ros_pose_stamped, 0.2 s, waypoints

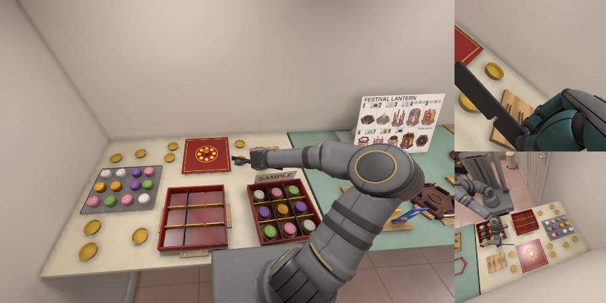R 510 -17 115, 12 -6 -99, 94 -32 13, 0, tips 13 35 104, 18 45 105, 3 45 105. Base. Head -5 48. Camera 19 152 732, 67 -5 -74, -8 -100 0
pose: {position: {x: 0.5101, y: -0.0172, z: 0.1145}, orientation: {x: 0.813, y: 0.578, z: 0.030, w: 0.060}}
gripper: {position: 0.0000}
thumb: {thumb_x: 0.0133, thumb_y: 0.0353, thumb_z: 0.1040}
index: {index_x: 0.0180, index_y: 0.0447, index_z: 0.1050}
middle: {middle_x: 0.0032, middle_y: 0.0451, middle_z: 0.1047}
base: {forward: 0.0000, left: 0.0000, turn_left: 0.000}
head: {pan: -0.081, tilt: 0.830}

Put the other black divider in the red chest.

pose: {position: {x: 0.4898, y: 0.0080, z: 0.1168}, orientation: {x: 0.748, y: 0.660, z: 0.034, w: 0.055}}
thumb: {thumb_x: 0.0176, thumb_y: 0.0612, thumb_z: 0.0900}
index: {index_x: 0.0158, index_y: 0.0270, index_z: 0.0966}
middle: {middle_x: 0.0040, middle_y: 0.0362, middle_z: 0.0998}
base: {forward: 0.0001, left: -0.0001, turn_left: 0.000}
head: {pan: -0.083, tilt: 0.830}
